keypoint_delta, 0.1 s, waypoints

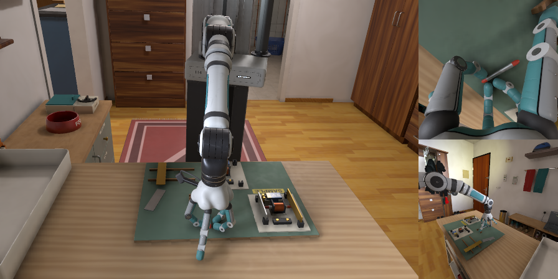R 28 608 675, -1 100 3, 100 0 10, 18, tips 0 -17 132, 110 -36 132, 10 14 133, -10 14 133, -112 -36 130. Base. Camera 618, 2 46 89, 100 -4 0

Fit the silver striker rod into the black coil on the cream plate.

R500500501504501499495501497t500501500i504499496m499498500r501498500l499500499 B500500500
